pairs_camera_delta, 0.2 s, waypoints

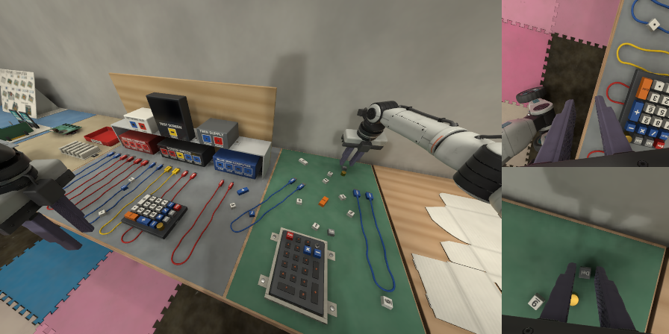R 412 -20 719, 6 56 83, 98 12 -16, 28. L -380 153 369, 0 78 63, -6 -63 77, 29. Base. Head -8 39. Camera 478, 0 -78 -63

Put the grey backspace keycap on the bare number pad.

R: position x=+1 y=+13 z=+11 rotation rx=+0.0 ry=+0.4 rz=+0.3 grip=-1 | L: position x=+0 y=+0 z=+0 | base forward=+0 left=+0 turn_left=+0.0
